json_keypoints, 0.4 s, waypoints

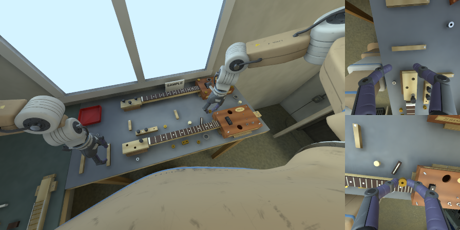R 383 -311 121, 0 0 -100, 10 -99 0, 15, tips 0 -16 146, 0 15 147. L 296 250 102, 0 0 -100, 100 0 0, 47, tips 0 32 146, 0 -32 146. Base. Head -14 57. Camera 84 -18 646, 52 -13 -84, -25 -97 0
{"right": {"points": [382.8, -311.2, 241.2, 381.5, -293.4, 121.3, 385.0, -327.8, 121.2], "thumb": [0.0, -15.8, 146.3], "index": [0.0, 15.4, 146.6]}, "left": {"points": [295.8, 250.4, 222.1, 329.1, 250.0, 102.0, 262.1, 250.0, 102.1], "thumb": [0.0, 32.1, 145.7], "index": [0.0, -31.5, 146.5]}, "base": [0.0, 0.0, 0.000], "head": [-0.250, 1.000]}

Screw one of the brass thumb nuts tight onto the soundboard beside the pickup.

{"right": {"points": [392.7, -374.5, 232.6, 391.8, -364.8, 112.6, 393.7, -385.0, 112.7], "thumb": [0.0, -11.2, 144.9], "index": [0.0, 8.1, 144.4]}, "left": {"points": [295.8, 250.2, 222.0, 329.3, 249.9, 101.9, 261.8, 250.0, 102.1], "thumb": [0.0, 32.5, 145.4], "index": [0.0, -32.3, 146.4]}, "base": [0.0, -0.1, -0.001], "head": [-0.249, 1.000]}
